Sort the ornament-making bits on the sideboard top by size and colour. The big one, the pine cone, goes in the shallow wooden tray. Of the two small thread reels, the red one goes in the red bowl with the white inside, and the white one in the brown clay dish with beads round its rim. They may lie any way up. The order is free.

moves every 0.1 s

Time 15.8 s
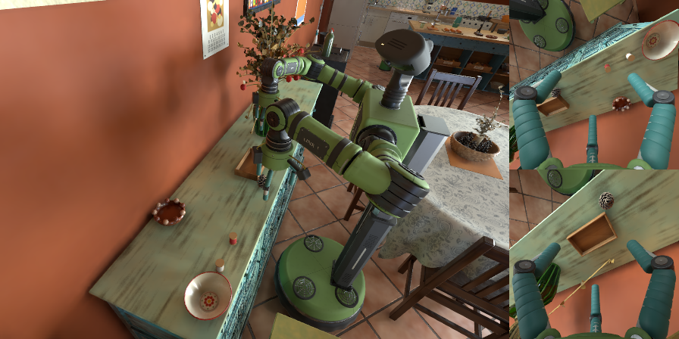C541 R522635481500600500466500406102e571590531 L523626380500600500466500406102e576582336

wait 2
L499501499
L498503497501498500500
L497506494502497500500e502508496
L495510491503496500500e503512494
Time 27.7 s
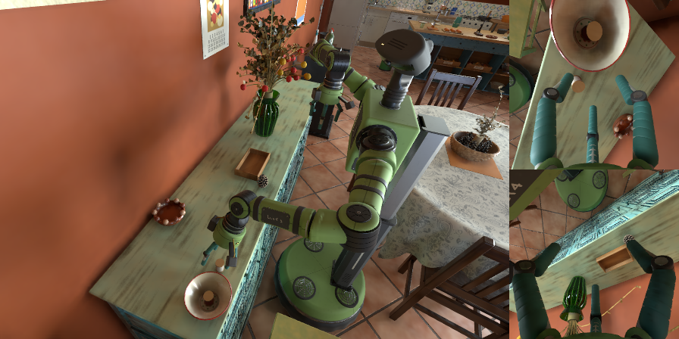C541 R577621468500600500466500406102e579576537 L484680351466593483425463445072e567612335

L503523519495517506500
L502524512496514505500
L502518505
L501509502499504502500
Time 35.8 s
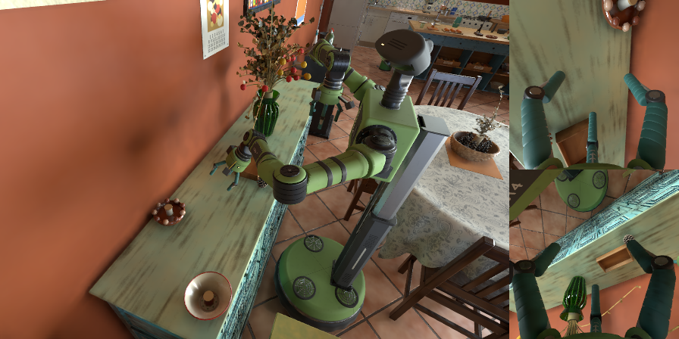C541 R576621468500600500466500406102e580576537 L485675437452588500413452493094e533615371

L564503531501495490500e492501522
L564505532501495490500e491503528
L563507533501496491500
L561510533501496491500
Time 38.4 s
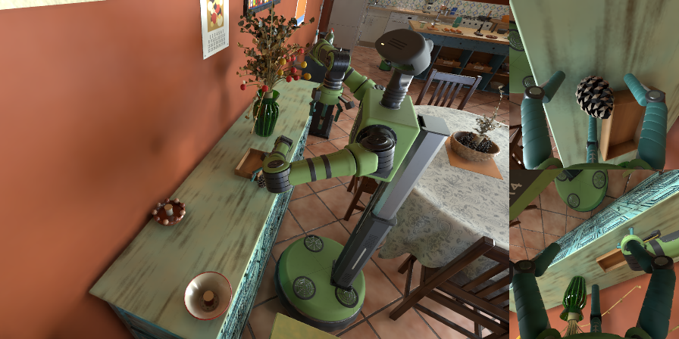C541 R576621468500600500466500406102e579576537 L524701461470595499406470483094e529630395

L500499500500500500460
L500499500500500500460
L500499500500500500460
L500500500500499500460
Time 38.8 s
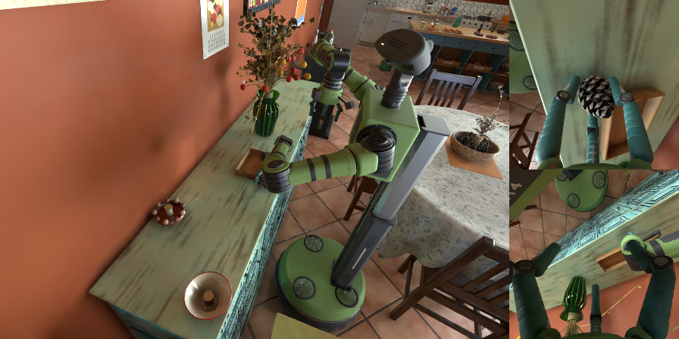C541 R576621468500600500466500406102e579576537 L524701461470595499406470483050e529630394

L499501500500499500490
L500500500500500500490
L500500500500500500490
hold
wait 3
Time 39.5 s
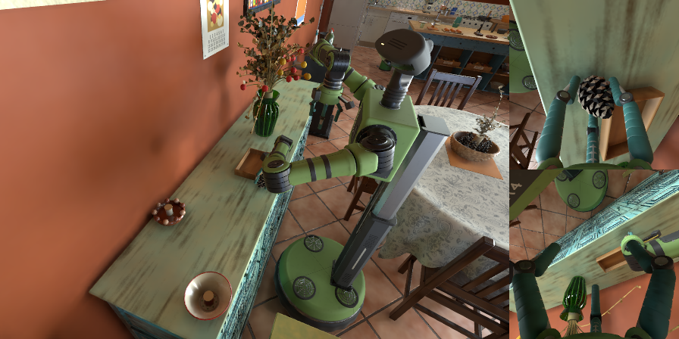C541 R576621468500600500466500406102e579576537 L524701461470595499406470483050e529630395

L500489501
L502476504
L505463515501498501500
L510460528501495501500
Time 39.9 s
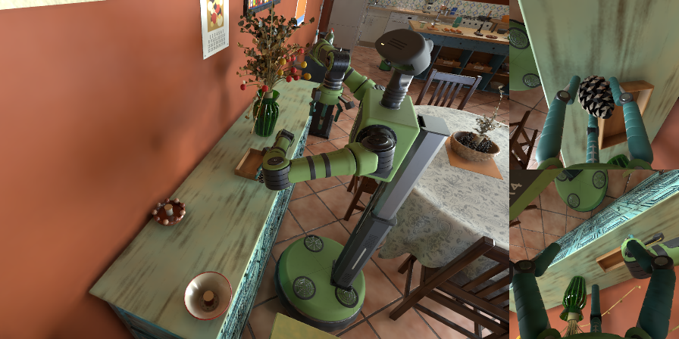C541 R576621468500600500466500406102e579576537 L525693463469595499407470481050e529628395

L509466545501492502500
L505476556500490502500e503491562
L498488563500489502500e508494565
L491495565501489503500
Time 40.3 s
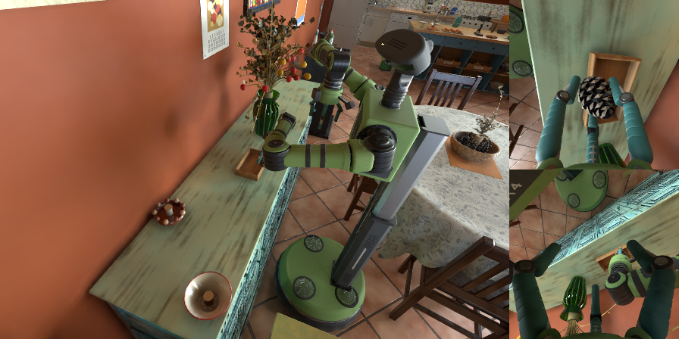C541 R576621468500600500466500406102e579576537 L526685479468595496409468472050e529624414

L484502562502489503500
L480506557502490503500
L480511546502493502500
L483512534501496502500
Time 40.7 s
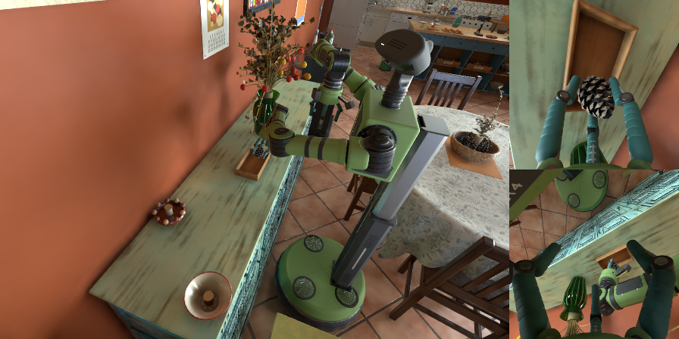C541 R576621468500600500466500406102e579576537 L519687500466594492415466460050e535625434

L489510519501498502500
hold
L498502501
hold
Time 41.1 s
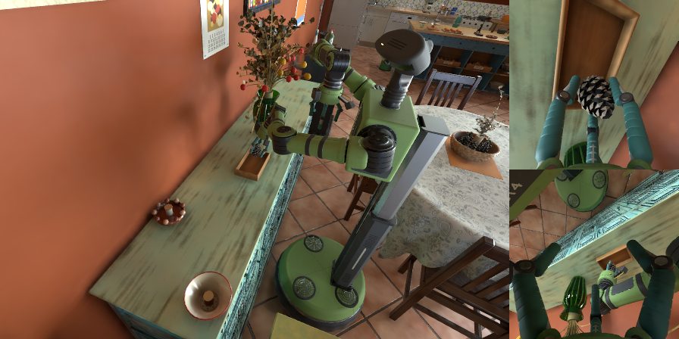C541 R576621468500600500466500406102e580576537 L517689504465593492416465459050e538626439

hold
L499508501
L499516501
L500523500
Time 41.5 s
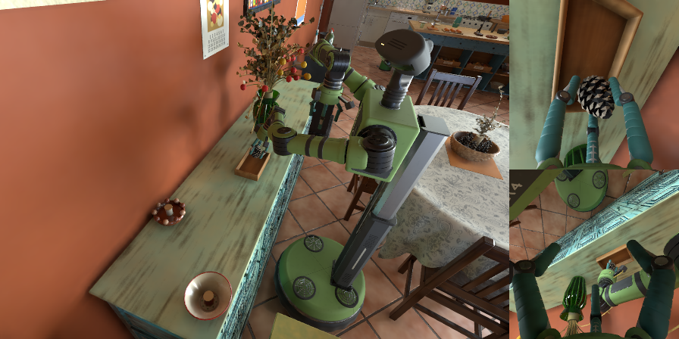C541 R576621468500600500466500406102e579576537 L517692504465593492416465459050e538627439

L500523500
L500519500
L500514500
hold
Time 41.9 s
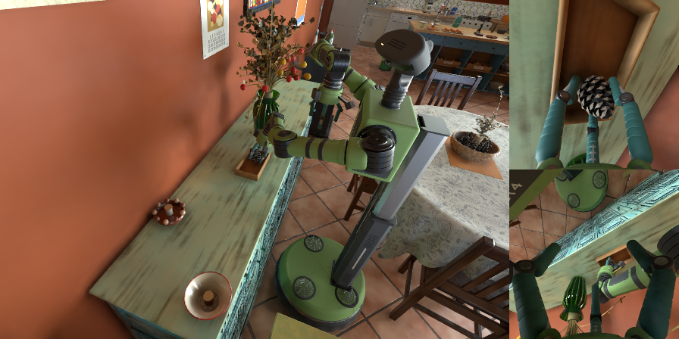C541 R576621468500600500466500406102e579576537 L517698504465593492416465459050e540631440

L501504500500500500518
hold
hold
hold
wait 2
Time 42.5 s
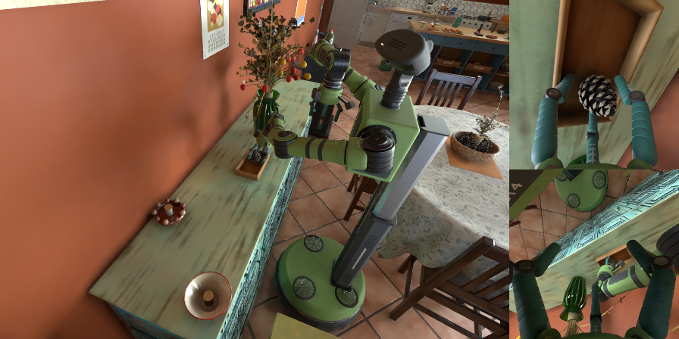C541 R576621468500600500466500406102e579576537 L517699504465593492416465459068e540632440

L500489500
L501477499500500500534
L508463497e490479494
L518457492
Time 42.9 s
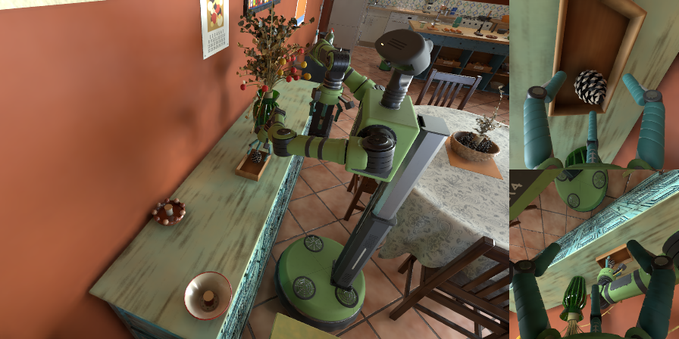C541 R576621468500600500466500406102e580576537 L518691503465593493416465459100e538629439

L532458487
L543462482
L550468480e493487492
L551471480e495480497
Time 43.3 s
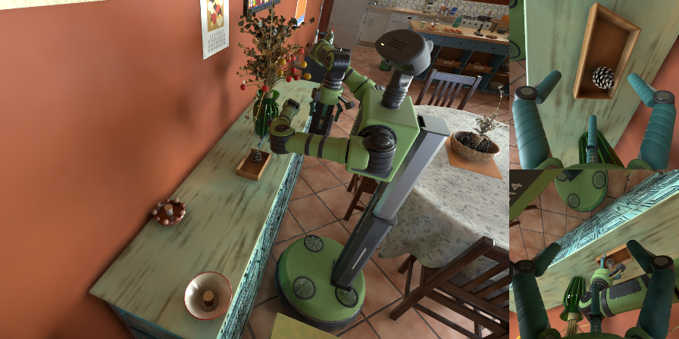C541 R576621468500600500466500406102e580576537 L530679499464593493416465459102e535623435

L540474483e496472500
L526476489e497469501
L503484498e498478500
L487493505e500488502
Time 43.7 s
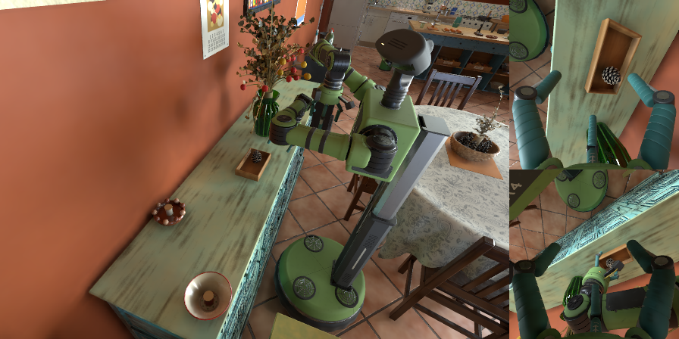C541 R577621468500600500466500406102e579576537 L540670495464593493416464459102e534613435

L483500507
hold
hold
hold
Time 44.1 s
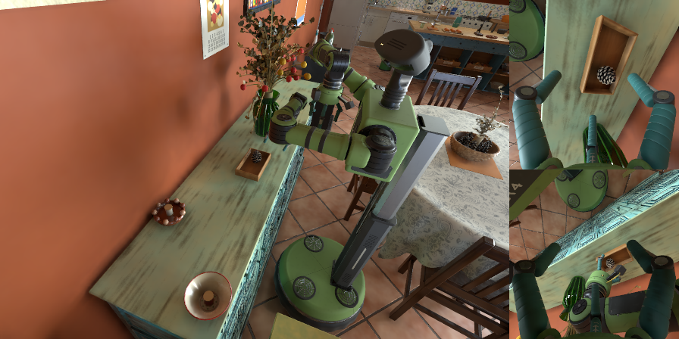C541 R576621468500600500466500406102e580576537 L537671497465593492416465459102e534613435

hold
hold
hold
hold
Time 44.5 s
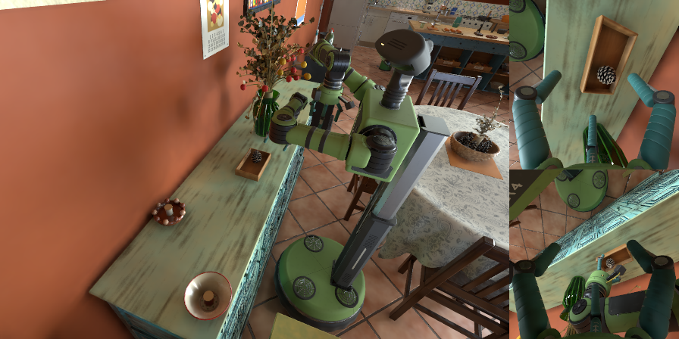C541 R576621468500600500466500406102e580576537 L537670497465593492416465459102e534613435

hold
hold
hold
hold
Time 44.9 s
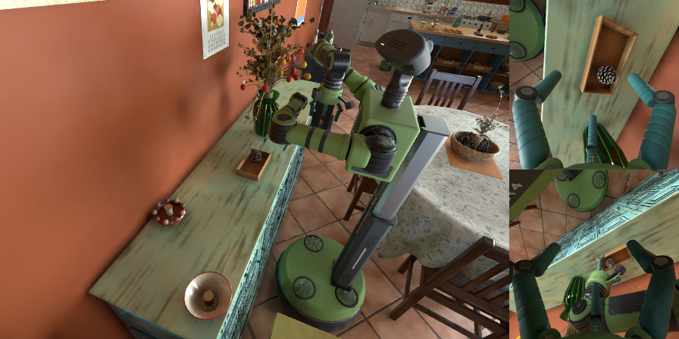C541 R576621468500600500466500406102e580576537 L537670497465593492416465459102e534613435

hold
hold
hold
hold
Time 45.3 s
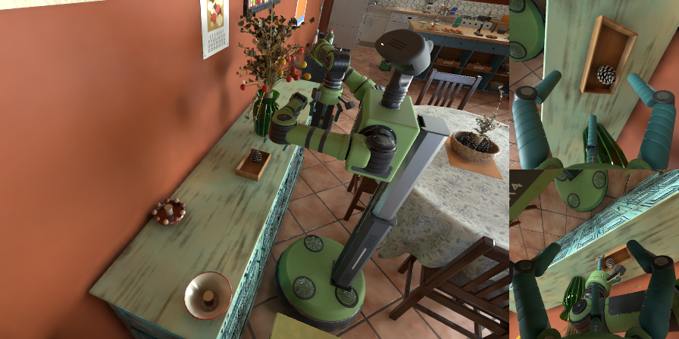C541 R576621468500600500466500406102e580576537 L537671497465593492416465459102e534613435

done
